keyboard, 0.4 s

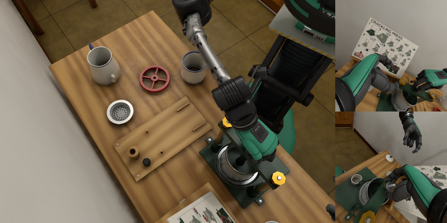R 207 660 200, 0 100 -1, 77 -1 -64, 27, tips 15 22 125, 24 64 126, 6 65 126, -10 40 66, -21 39 60. L 351 595 72, -81 42 40, 44 0 90, 53, tips 14 -13 125, 23 -80 126, 6 -81 126, -10 -40 66, -21 -39 60. Base. Camera 917, -3 91 42, 100 3 0

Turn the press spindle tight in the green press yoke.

R> x18 thumb 3 29 -9 index -1 -9 -4 middle -1 -7 -5 ring 0 0 -5 little 1 1 -4
